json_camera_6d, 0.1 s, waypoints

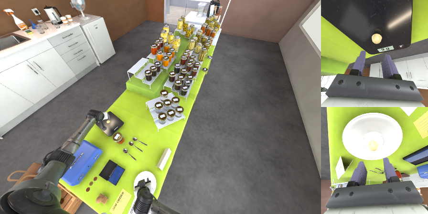R -102 476 666, -13 19 97, -95 26 -18, 44. L -474 92 920, -10 18 98, -97 19 -13, 44. Base. Head 27 55. Camera 901, 0 -57 -82
{"right": {"position": [-0.102, 0.476, 0.666], "rotation": [0.284, 0.948, -0.147, -0.950, 0.257, -0.178], "gripper": 0.044}, "left": {"position": [-0.474, 0.092, 0.920], "rotation": [0.209, 0.965, -0.159, -0.973, 0.189, -0.135], "gripper": 0.044}, "base": [0.000, 0.000, 0.000], "head": [0.469, 0.961]}

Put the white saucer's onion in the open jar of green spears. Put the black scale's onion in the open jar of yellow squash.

{"right": {"position": [-0.102, 0.475, 0.666], "rotation": [0.283, 0.948, -0.147, -0.950, 0.256, -0.178], "gripper": 0.044}, "left": {"position": [-0.475, 0.091, 0.920], "rotation": [0.209, 0.965, -0.159, -0.973, 0.189, -0.135], "gripper": 0.044}, "base": [-0.001, 0.000, 0.000], "head": [0.467, 0.964]}
